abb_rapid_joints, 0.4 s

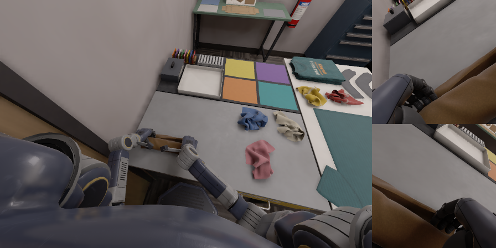R joints -28 5 -31 92 -27 -73 64, 357 77 783, 0 11 -99, 100 1 0, 59, tips 15 10 124, 21 83 125, 4 84 126, -12 84 122, -27 86 109. L joints -7 -21 28 110 28 -58 -22, 356 274 782, 0 -11 -99, -100 0 0, 59, tips 15 -10 124, 21 -84 126, 4 -83 126, -13 -84 122, -28 -86 109. Torso joints 615. Base. Head 12 58. Camera 99 15 1462, 52 11 -85, 21 -98 0
T_ROB_R: MoveAbsJ [-27.8,4.6,-31.3,92.2,-27.2,-72.7,63.9], vmax, fine, tool0;
T_ROB_R: g_MoveTo 59.0;
T_ROB_R: Set_thumb [14.7,9.6,124.3];
T_ROB_R: Set_index [21.1,83.3,125.5];
T_ROB_R: Set_middle [3.9,84.0,125.5];
T_ROB_R: Set_ring [-12.3,84.3,121.8];
T_ROB_R: Set_little [-27.3,85.7,109.0];
T_ROB_L: MoveAbsJ [-6.8,-20.8,27.5,109.7,28.3,-58.0,-22.1], vmax, fine, tool0;
T_ROB_L: g_MoveTo 58.6;
T_ROB_L: Set_thumb [14.7,-9.8,124.5];
T_ROB_L: Set_index [20.8,-83.5,125.6];
T_ROB_L: Set_middle [4.4,-83.4,125.6];
T_ROB_L: Set_ring [-12.6,-83.6,121.7];
T_ROB_L: Set_little [-27.5,-85.8,109.3];
Set_torso [615.1];
Set_base [0.0,0.0,0.0];
Set_head [12.0,58.0];

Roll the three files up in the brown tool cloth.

T_ROB_R: MoveAbsJ [-28.3,5.0,-31.9,95.8,-30.1,-75.4,63.0], vmax, fine, tool0;
T_ROB_R: g_MoveTo 58.9;
T_ROB_R: Set_thumb [14.8,9.7,124.3];
T_ROB_R: Set_index [21.1,83.1,125.5];
T_ROB_R: Set_ring [-12.3,84.1,121.7];
T_ROB_R: Set_little [-27.3,85.9,108.9];
T_ROB_L: MoveAbsJ [-6.3,-21.8,27.7,114.2,29.2,-58.1,-21.9], vmax, fine, tool0;
T_ROB_L: g_MoveTo 58.8;
T_ROB_L: Set_thumb [14.7,-10.5,124.4];
T_ROB_L: Set_index [20.9,-83.3,125.6];
T_ROB_L: Set_middle [4.4,-83.3,125.6];
T_ROB_L: Set_ring [-12.6,-83.9,121.8];
T_ROB_L: Set_little [-28.0,-85.8,109.2];
Set_base [0.1,0.0,0.0];
Set_head [11.9,57.9];
